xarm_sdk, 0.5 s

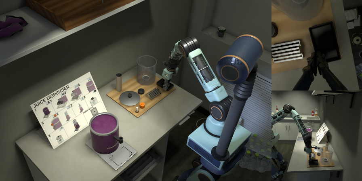R 555 -188 848, 13 2 -99, 6 -100 -1, 2. Base. Camera -401 1051 2245, 52 -52 -68, -69 -72 2
arm.set_servo_cartesian([554.9, -187.7, 847.9, -179.5, -7.7, 3.4])
arm.set_gripper_position(10)
base.move(0.0, 0.0, 0.0)

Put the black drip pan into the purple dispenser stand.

arm.set_servo_cartesian([554.6, -187.4, 882.1, -179.6, -7.7, 3.4])
arm.set_gripper_position(1)
base.move(-0.1, -0.1, 0.0)
